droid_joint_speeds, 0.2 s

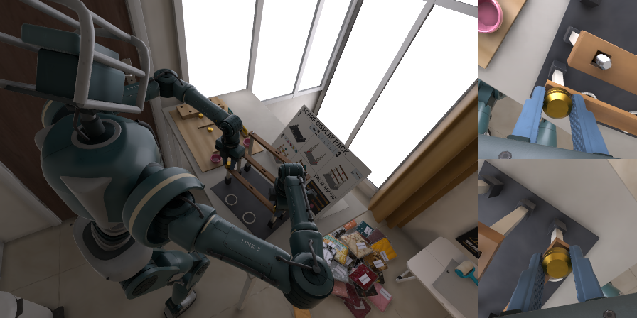R joints 78 76 -87 117 84 -84 90, 380 -341 131, 0 0 -100, -75 -66 1, 28. L joints 90 2 -99 87 -90 81 -90, 407 -73 131, 0 0 -100, 9 -100 0, 28. Torso joints 397. Base. Camera -67 -487 869, 53 41 -74, 67 -74 8

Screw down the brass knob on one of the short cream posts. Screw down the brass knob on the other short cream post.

[-0.11, 0.00, 0.12, -0.01, 0.00, -0.03, 2.06, 1.00, -0.01, 0.00, 0.01, 0.01, -0.01, 0.01, -2.06, 1.00, 0.000, 0.000, 0.000, 0.00]
